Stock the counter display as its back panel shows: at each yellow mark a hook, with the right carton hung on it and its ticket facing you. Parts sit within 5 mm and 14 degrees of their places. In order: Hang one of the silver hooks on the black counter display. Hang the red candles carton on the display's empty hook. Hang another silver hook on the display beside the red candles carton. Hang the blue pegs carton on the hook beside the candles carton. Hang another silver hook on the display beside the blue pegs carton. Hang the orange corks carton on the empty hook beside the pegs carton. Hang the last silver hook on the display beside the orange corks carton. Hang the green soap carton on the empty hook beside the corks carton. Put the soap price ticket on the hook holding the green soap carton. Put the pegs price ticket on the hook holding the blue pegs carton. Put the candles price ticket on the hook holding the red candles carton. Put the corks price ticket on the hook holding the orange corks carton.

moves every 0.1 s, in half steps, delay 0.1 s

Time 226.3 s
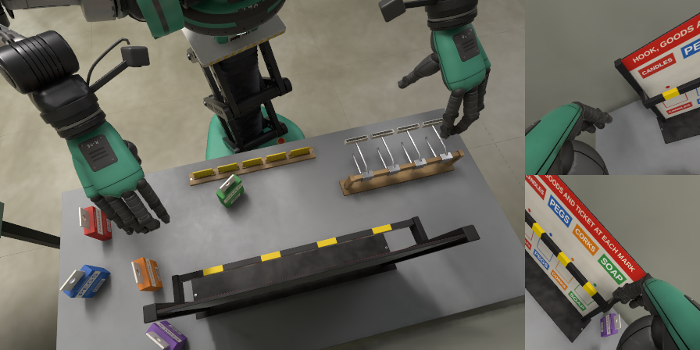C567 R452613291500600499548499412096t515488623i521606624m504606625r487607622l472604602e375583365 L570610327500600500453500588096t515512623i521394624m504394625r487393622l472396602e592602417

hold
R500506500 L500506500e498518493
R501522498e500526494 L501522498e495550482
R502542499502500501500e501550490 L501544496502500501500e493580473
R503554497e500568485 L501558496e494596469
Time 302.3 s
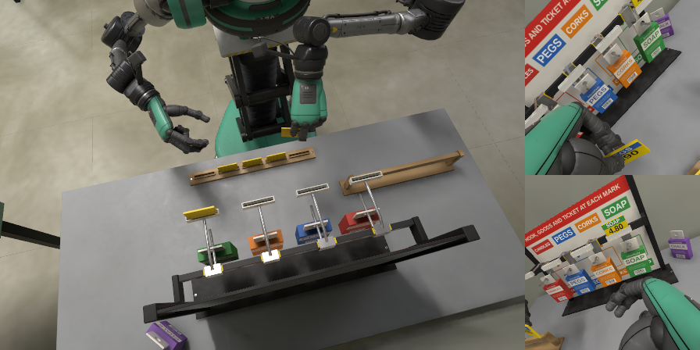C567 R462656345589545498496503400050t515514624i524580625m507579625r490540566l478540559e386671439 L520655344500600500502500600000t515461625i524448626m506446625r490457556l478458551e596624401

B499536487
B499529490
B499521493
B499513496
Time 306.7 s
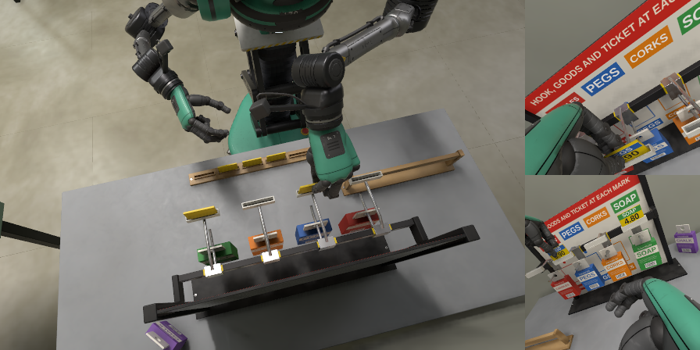C567 R473656350589545494492503400050t515514624i524580625m507579625r490540566l478540559e404671449 L525637302500600494468505595001t515462625i524447626m506445625r490457556l478458551e575608389

Lt500501500i500497500m500497500
Lt500502499i501492501
Lt500505499i500492499m500495500r500501504l500501503
Lt501504499i500488498m500497500
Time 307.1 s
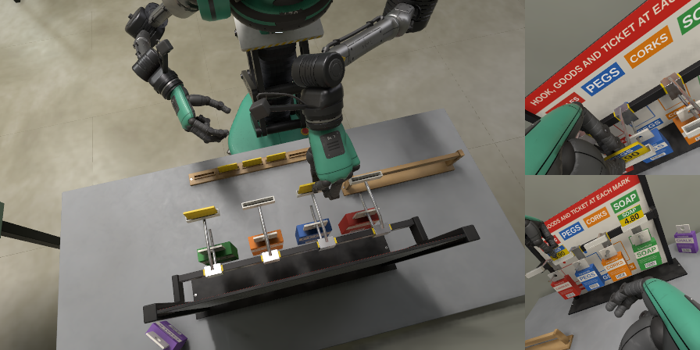C567 R473656350589545494492503400050t515514624i524580625m507579625r490540566l478540559e404671449 L525637302500600494468505595006t514465625i523446627m506442625r490457556l478458551e575608389

Lt501502500i500493498r500502507l501502506
Li501497500l500501503
Lr500499503
Lr500500502l500500502
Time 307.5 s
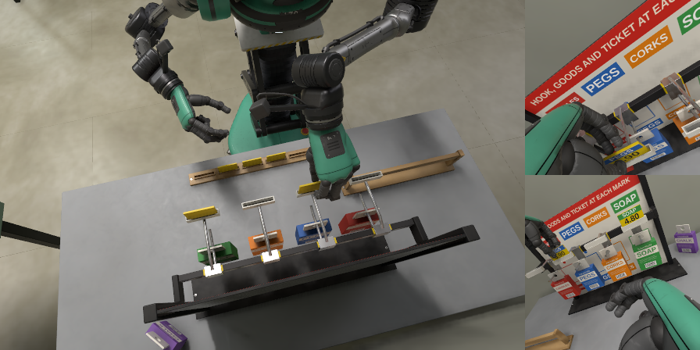C567 R473656350589545494492503400050t515514624i524580625m507579625r490540566l478540559e404671449 L525637302500600494468505595014t515468624i524438626m506440625r490459563l478460556e575608389

Lr500500502
hold
Ll501500502
R484500497 Lt500505500i500495500m500494500r500501501
R455498491 L500498500t500511500i500489500m500489500
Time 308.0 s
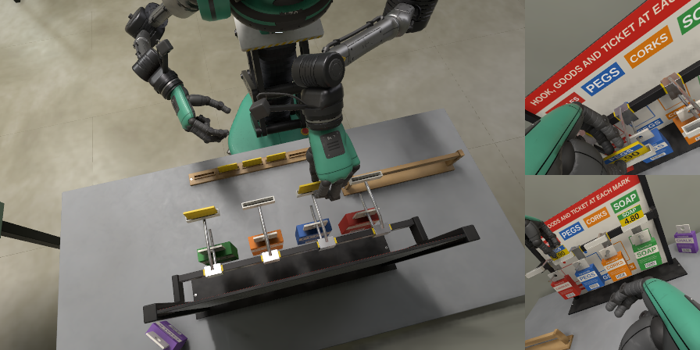C567 R473656350589545494492503400050t515514624i524580625m507579625r490540566l478540559e404671449 L525637302500600494468505595013t515468624i524439626m506440625r490459565l478460558e575608389

R423498484 L499480502m500489500
R402498478 L499452502
R394498477 L496438522
R392498477 L487440552l500501500
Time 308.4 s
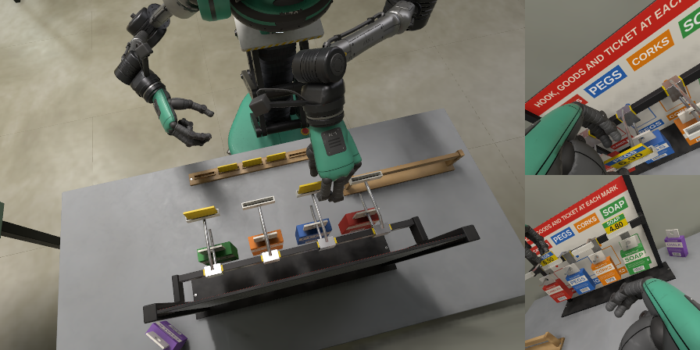C567 R457656347589545494492503400050t515514624i524580625m507579625r490540566l478540559e404672449 L525631302500600494468506595035t515478624i524428626m506428625r490460566l479460559e574605390

R402498480 L476474576e533478510
R418498482 L464518579502502501500e532498505
R443500489 L456562571504504501500e525516499
R473500494 L454586557504504501500
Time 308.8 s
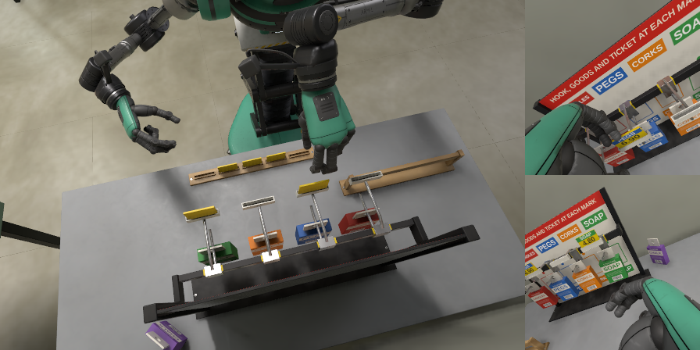C567 R440655343589545494492503400050t515514624i524580625m507579625r490540566l478540559e403671446 L520627314500600494469506595036t515479624i524428626m506428625r490460566l479461559e579602391

L454594549504504499500
L455594547504504499500
L454594549
L454592549502504501500e490534493
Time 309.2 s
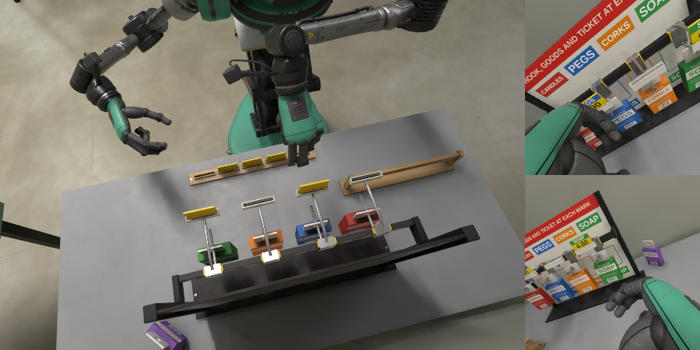C567 R436655342589545494492503400050t515514624i524580625m507579625r490540566l478540559e403671445 L511645325500600496471504596036t515479624i524428626m506428625r490460566l479461559e580609389

L453594547502506501500e483532493
L455592547504506501500
L455594547
L455592547502504501500
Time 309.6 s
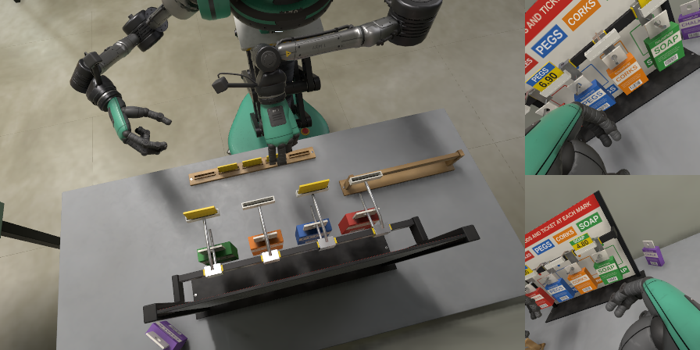C567 R436655343589545494492503400050t515514624i524580625m507579625r490540566l478540559e403671446 L501667336500600498475502597036t515479624i524428626m506428625r490460566l479461559e576619387

L455592547502504499500e468568495
L455592547502504499500e468590501
L458586544502504501500e469592506
L464572537502504501500e474576511
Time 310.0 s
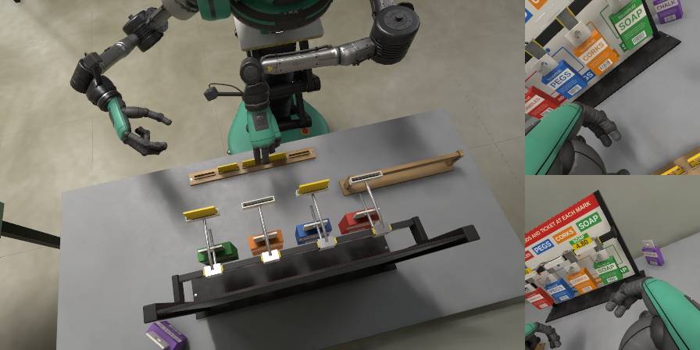C567 R436655342589545494492503400050t515514624i524580625m507579625r490540566l478540559e403671446 L492686345500600499477501597036t515479624i524428626m506428625r490460566l479461559e569635387

L478550527e481550509
L488522511
hold
hold
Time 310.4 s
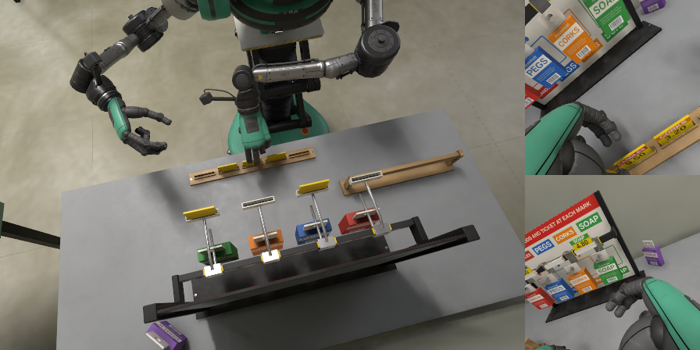C567 R436655343589545494492503400050t515514624i524580625m507579625r490540566l478540559e403671446 L487694350500600500478500598036t515479624i524428626m506428625r490460566l479461559e567641388

hold
L506514495t500495500i500506500m500505500e507520504
L511530491e510536509
L511542491t500495500i500506500m500505500e509538511
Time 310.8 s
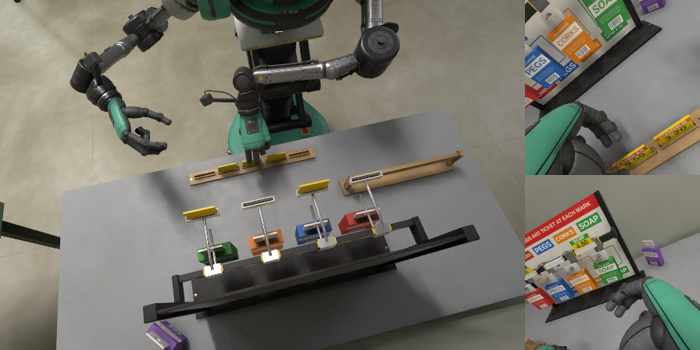C567 R436655343589545494492503400050t515514624i524580625m507579625r490540566l478540559e403671446 L488696349500600500478500598031t515476624i524431626m506430625r490460566l479461559e567642389

L509540492t500495500i500506500m500505500e505536512
L503538497t500496500i500506500m500505500e502540513
L500532500t500496500i500506500m500505500e501532511
L499518502t500496500i500507500m500505500
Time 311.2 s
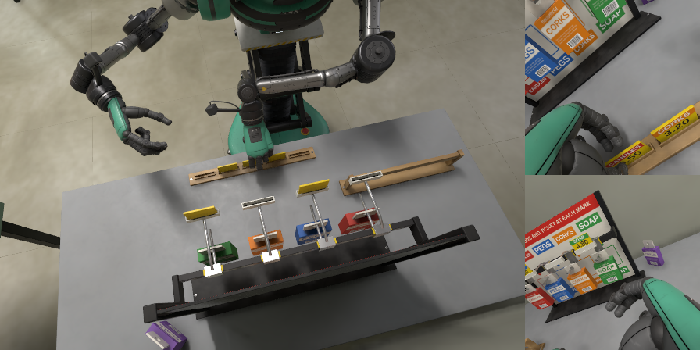C567 R436655343589545494492503400050t515514624i524580625m507579625r490540566l478540559e403671446 L489705347500600500478500598017t515470624i524439626m506437625r490460566l479461559e568652392

Lt500496500i500506500m500505500
L500500500t500495500i499507500m500505500
Lt500495500i499506499m500505500
Lt500495500m500505500
